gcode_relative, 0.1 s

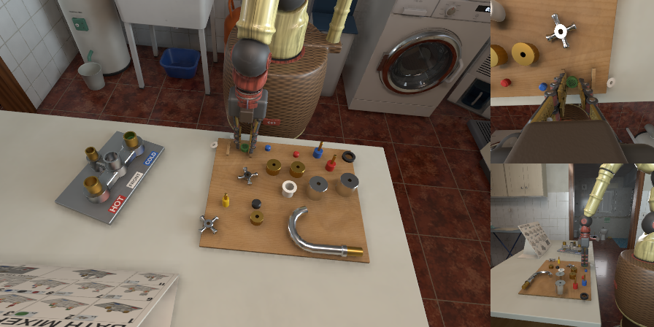R 393 -89 41, 0 1 -100, -3 -100 -1, 23. Camera 952 -96 686, -60 1 -80, -5 100 5

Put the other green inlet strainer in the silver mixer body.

G91 G1 X4.1 Y-8.3 Z10.0 A0.0 B0.0 C0.0 S16.1
